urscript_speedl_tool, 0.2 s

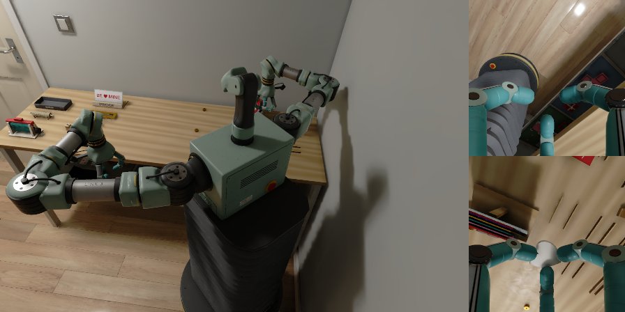R 196 849 1251, 0 100 0, -20 0 -98, 26, tips 0 -22 133, 18 11 132, -16 10 133. L -439 825 745, 0 100 0, -89 0 46, 36, tips 0 26 132, 22 -13 132, -23 -13 132. Base. Camera 990, 3 69 72, 100 -5 0

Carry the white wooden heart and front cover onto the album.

speedl(in_tool([0.011, -0.003, 0.002, 0.00, 0.00, 0.00]), a=5) # right
rq_move(236) # right
set_thumb([0.000, 0.000, 0.000]) # right
set_index([0.000, 0.000, 0.000]) # right
set_middle([0.000, 0.000, 0.000]) # right
speedl(in_tool([-0.006, -0.010, -0.006, 0.00, 0.00, 0.00]), a=5) # left
rq_move(190) # left
set_thumb([0.000, 0.000, 0.000]) # left
set_index([0.000, 0.000, 0.000]) # left
set_middle([0.000, 0.000, 0.000]) # left
set_base([0.026, 0.029, -0.05])
